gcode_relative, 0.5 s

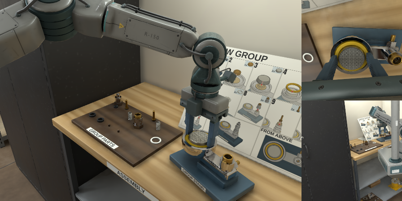R 688 39 99, -1 0 -100, 40 -92 0, 61. Camera 412 -429 468, 26 85 -45, 96 -29 0

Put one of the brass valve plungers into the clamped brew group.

G91 G1 X-11.1 Y49.4 Z37.0 A4.8 B-4.1 C6.6 S61.1
